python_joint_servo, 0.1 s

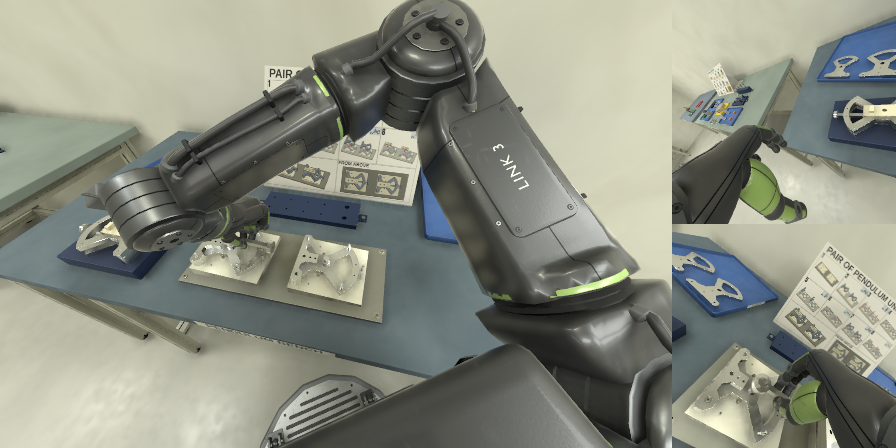R joints 119 -1 -104 104 84 -95 135, 412 54 69, 7 4 -100, 85 -52 4, 4, tips 15 37 124, 23 56 126, 6 56 125, -10 43 56, -22 42 51. L joints 109 86 -75 104 80 -91 30, 420 481 181, 1 0 -100, -96 -26 0, 80, tips 15 1 124, 24 -95 125, 7 -94 125, -10 -40 66, -22 -39 60. Torso joints 290. Base. Camera 96 -23 408, 64 -23 -73, -33 -94 0
right.servo_j([2.076, -0.020, -1.812, 1.823, 1.467, -1.650, 2.349])
right.gripper.move(0.004)
right.move_thumb(0.015, 0.037, 0.124)
right.move_index(0.023, 0.056, 0.126)
right.move_middle(0.006, 0.056, 0.125)
right.move_ring(-0.010, 0.043, 0.056)
right.move_little(-0.022, 0.042, 0.051)
left.servo_j([1.896, 1.503, -1.301, 1.810, 1.391, -1.584, 0.523])
left.gripper.move(0.080)
left.move_thumb(0.015, 0.001, 0.124)
left.move_index(0.024, -0.095, 0.125)
left.move_middle(0.007, -0.094, 0.125)
left.move_ring(-0.010, -0.040, 0.066)
left.move_little(-0.022, -0.039, 0.060)
torso.move(0.290)
base.move(0.000, 0.000, 0.000)

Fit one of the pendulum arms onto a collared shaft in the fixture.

right.servo_j([2.055, -0.034, -1.799, 1.815, 1.454, -1.684, 2.356])
right.gripper.move(0.000)
right.move_thumb(0.016, 0.049, 0.120)
right.move_index(0.023, 0.051, 0.124)
right.move_middle(0.005, 0.050, 0.122)
right.move_little(-0.021, 0.042, 0.050)
left.servo_j([1.897, 1.502, -1.300, 1.809, 1.391, -1.586, 0.522])
left.move_index(0.024, -0.096, 0.125)
left.move_little(-0.021, -0.039, 0.059)
